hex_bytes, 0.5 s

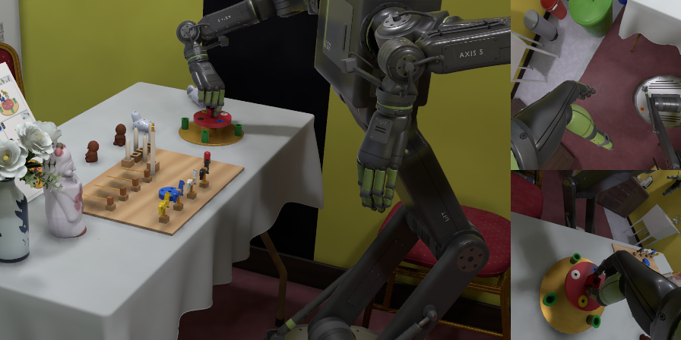R -75 825 2240, 0 100 1, 57 1 -82, 9, tips 17 30 124, 17 63 125, 7 45 62, -10 43 56, -22 41 51. L 263 606 1358, 38 83 42, 55 -56 62, 96, tips 15 12 123, 21 -106 124, 4 -106 125, -13 -107 122, -28 -104 102. Base. Camera 1635, 2 41 91, 100 -6 0

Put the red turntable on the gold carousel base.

8047DE85F7E17C37FFFFF800800800800800800800800800800800800800800800800800800800800800000800800800800800800800800800800800800800800800800800800
